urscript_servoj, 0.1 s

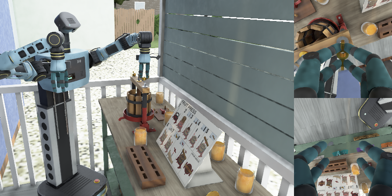R joints 134 71 -102 107 -67 114 91, 388 -333 389, 0 0 -100, -62 79 0, 57, tips 19 -37 131, 19 37 132, -19 36 131, -19 -36 131. L joints 121 20 -108 61 -61 99 -24, 554 136 370, 0 0 -100, 45 -89 0, 0, tips 19 7 130, 19 -9 131, -19 -9 131, -19 7 131. Torso joints 713. Base. Camera 1301 -1067 742, -49 81 -34, 85 52 2
servoj([2.3386, 1.2383, -1.7778, 1.8679, -1.1670, 1.9866, 1.5934]) # right
rq_move(124) # right
set_thumb([0.019, -0.037, 0.131]) # right
set_index([0.019, 0.037, 0.132]) # right
set_middle([-0.019, 0.036, 0.131]) # right
set_ring([-0.019, -0.036, 0.131]) # right
servoj([2.1160, 0.3498, -1.8828, 1.0667, -1.0720, 1.7236, -0.4258]) # left
rq_move(255) # left
set_thumb([0.019, 0.007, 0.130]) # left
set_index([0.019, -0.009, 0.131]) # left
set_middle([-0.019, -0.009, 0.131]) # left
set_ring([-0.019, 0.007, 0.131]) # left
set_torso([0.713])
set_base([0.000, 0.000, 0.0000])

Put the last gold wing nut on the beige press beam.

servoj([2.3396, 1.2404, -1.7772, 1.8704, -1.1663, 1.9877, 1.5944]) # right
rq_move(125) # right
set_thumb([0.019, -0.036, 0.131]) # right
set_index([0.019, 0.037, 0.131]) # right
set_ring([-0.019, -0.037, 0.131]) # right
servoj([2.0963, 0.3601, -1.8894, 1.0810, -1.0865, 1.6977, -0.4318]) # left
set_thumb([0.019, -0.006, 0.124]) # left
set_index([0.019, 0.014, 0.117]) # left
set_middle([-0.019, 0.014, 0.117]) # left
set_ring([-0.019, -0.016, 0.117]) # left
set_base([0.000, 0.000, -0.0001])
